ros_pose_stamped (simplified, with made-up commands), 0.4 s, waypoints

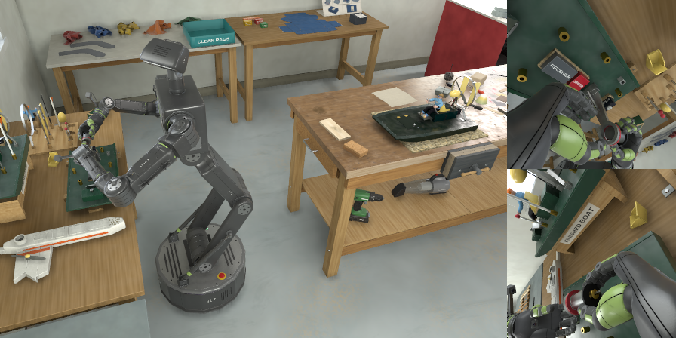R 443 -198 166, 6 100 -5, 86 -7 -51, 20, tips 15 27 124, 24 62 125, 7 62 125, -10 43 56, -22 42 51. L 444 -95 167, -2 -100 1, -1 1 100, 37, tips 15 -21 124, 21 -73 125, 4 -73 125, -12 -74 122, -27 -76 109. Base. Camera 200 1538 1231, -25 -74 -62, -95 31 1
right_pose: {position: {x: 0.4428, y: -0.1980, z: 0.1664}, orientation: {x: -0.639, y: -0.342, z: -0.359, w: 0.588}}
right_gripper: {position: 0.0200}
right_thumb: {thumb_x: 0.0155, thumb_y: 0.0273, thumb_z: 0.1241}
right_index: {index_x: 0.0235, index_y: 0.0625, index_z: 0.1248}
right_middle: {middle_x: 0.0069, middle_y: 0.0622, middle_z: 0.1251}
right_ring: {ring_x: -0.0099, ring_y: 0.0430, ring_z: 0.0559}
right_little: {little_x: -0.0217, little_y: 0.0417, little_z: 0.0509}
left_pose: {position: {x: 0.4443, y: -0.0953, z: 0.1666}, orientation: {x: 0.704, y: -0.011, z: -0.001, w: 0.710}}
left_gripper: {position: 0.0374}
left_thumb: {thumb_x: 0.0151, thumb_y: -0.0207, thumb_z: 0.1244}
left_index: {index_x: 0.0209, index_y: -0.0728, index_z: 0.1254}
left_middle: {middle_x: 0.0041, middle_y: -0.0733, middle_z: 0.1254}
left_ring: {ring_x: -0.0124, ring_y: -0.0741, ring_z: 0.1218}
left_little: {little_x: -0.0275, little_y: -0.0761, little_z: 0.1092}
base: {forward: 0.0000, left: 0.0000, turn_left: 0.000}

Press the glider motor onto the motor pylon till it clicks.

right_pose: {position: {x: 0.4432, y: -0.1869, z: 0.1666}, orientation: {x: -0.639, y: -0.342, z: -0.363, w: 0.585}}
right_gripper: {position: 0.0052}
right_thumb: {thumb_x: 0.0163, thumb_y: 0.0486, thumb_z: 0.1171}
right_index: {index_x: 0.0223, index_y: 0.0534, index_z: 0.1220}
right_middle: {middle_x: 0.0058, middle_y: 0.0473, middle_z: 0.1181}
right_ring: {ring_x: -0.0100, ring_y: 0.0432, ring_z: 0.0558}
right_little: {little_x: -0.0213, little_y: 0.0417, little_z: 0.0509}
left_pose: {position: {x: 0.4443, y: -0.0954, z: 0.1666}, orientation: {x: 0.704, y: -0.011, z: 0.000, w: 0.710}}
left_gripper: {position: 0.0378}
left_thumb: {thumb_x: 0.0151, thumb_y: -0.0201, thumb_z: 0.1245}
left_index: {index_x: 0.0209, index_y: -0.0720, index_z: 0.1250}
left_middle: {middle_x: 0.0041, middle_y: -0.0735, middle_z: 0.1254}
left_ring: {ring_x: -0.0125, ring_y: -0.0742, ring_z: 0.1217}
